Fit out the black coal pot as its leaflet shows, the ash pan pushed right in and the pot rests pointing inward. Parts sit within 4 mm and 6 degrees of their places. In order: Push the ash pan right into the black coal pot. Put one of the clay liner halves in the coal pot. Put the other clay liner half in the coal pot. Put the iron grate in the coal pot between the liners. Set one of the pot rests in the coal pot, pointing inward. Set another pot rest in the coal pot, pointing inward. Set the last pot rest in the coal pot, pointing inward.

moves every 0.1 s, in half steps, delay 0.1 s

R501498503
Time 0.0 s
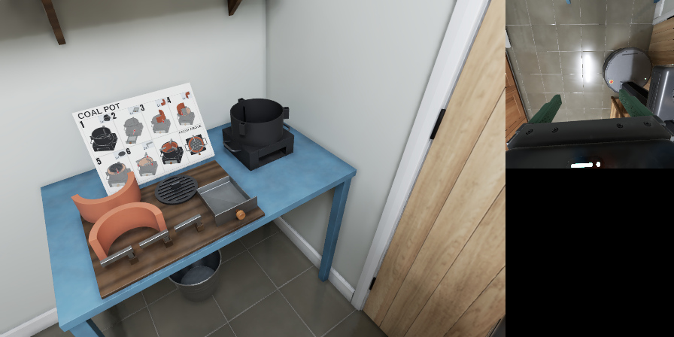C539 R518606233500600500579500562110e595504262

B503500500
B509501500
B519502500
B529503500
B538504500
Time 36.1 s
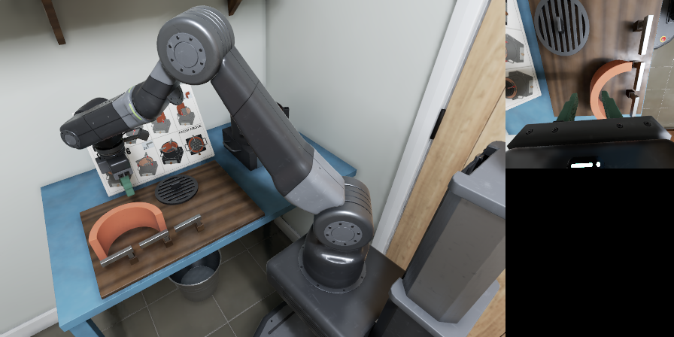C539 R404645398501600501555500416045e476539367

R484534483499508502500
R498524493
R504512499
hold
hold
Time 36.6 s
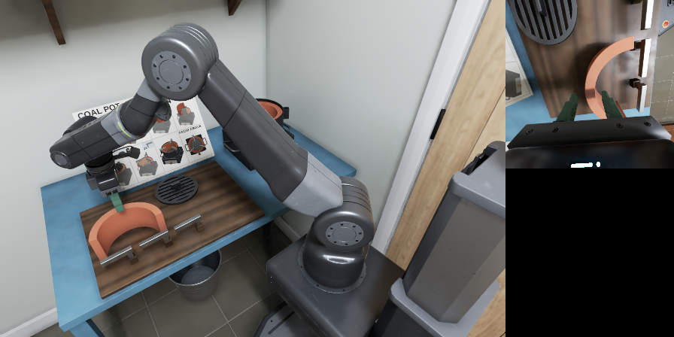C539 R401652395500600500550500414045e473542366

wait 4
R504498501
R505498504
hold
hold
hold
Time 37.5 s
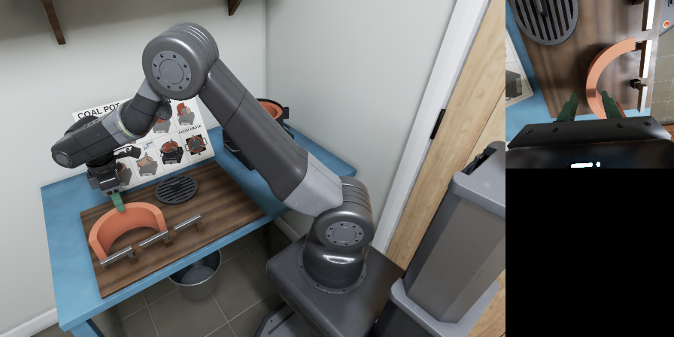C539 R401652396500600500550500414045e473542367

R503508499
R503516499
R503518499
R503512499
R503506499
hold
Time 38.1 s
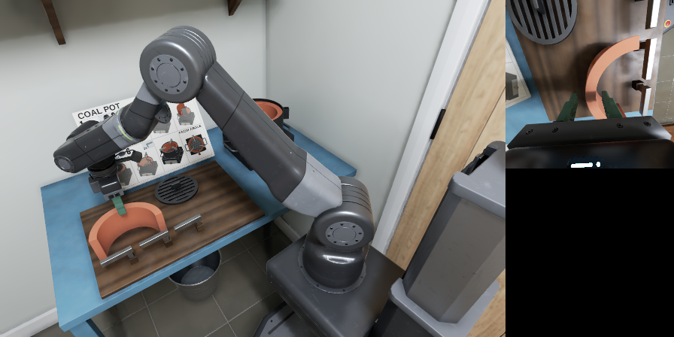C539 R401656395500600500550500414045e472544367

hold
R502498501498500499460
R502498501498500499460
R502498501500500500460
hold
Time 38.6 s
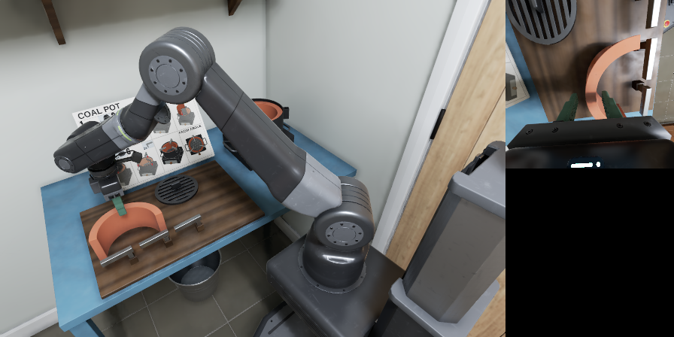C539 R401656395500600500550499414045e471544367

hold
R503498499500500500471
R502498501
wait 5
R504478501500498500500
R508458507500496500500
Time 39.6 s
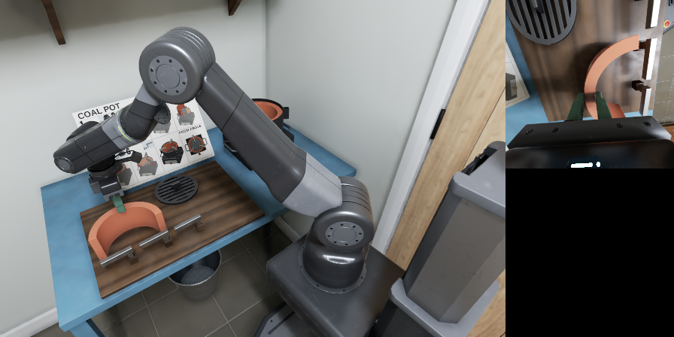C539 R401656395500600500551500414021e472543367

R527442527500486500500
R547434550500476500500
R561438565498468499500
R566444571498464499500
R569450574501464498500
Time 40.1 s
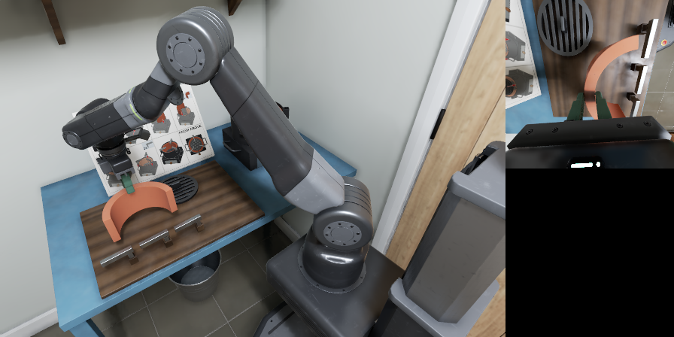C539 R412642407500600500567500426021e484534372

R569450574501464498500
R569450574501462498500
R568450576501462498500
R568450576501464498500
R569450574501464498500
